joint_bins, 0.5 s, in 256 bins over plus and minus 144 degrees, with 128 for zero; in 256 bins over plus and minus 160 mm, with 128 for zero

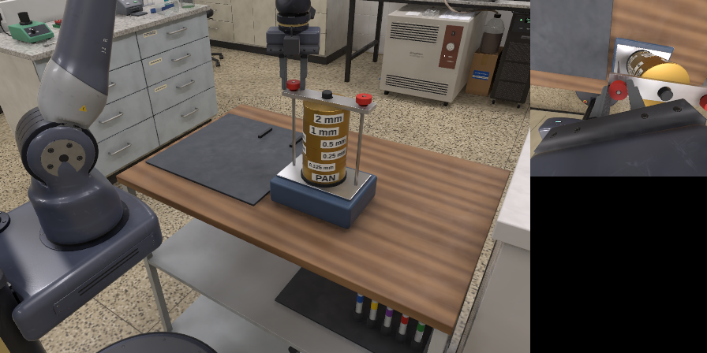R joints 21 35 69 0 77 133, 530 -178 296, 0 1 -100, 44 -90 0, 30. Torso joints 536. Base. Camera -217 -654 628, 66 51 -55, 58 -81 -4

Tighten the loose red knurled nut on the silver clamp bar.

128 128 128 128 128 151 105 128 128 128 128
